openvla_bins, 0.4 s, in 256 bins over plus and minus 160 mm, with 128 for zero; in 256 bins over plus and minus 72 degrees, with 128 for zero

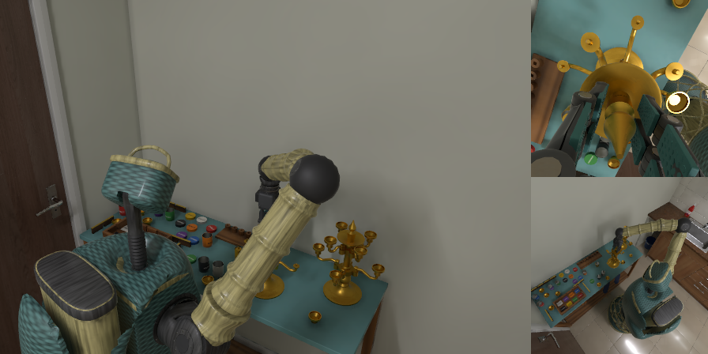R 10 174 1596, -4 89 46, -39 41 -82, 37. Camera 1174, 4 -89 -46

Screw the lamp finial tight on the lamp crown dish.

128 128 128 131 50 88 85
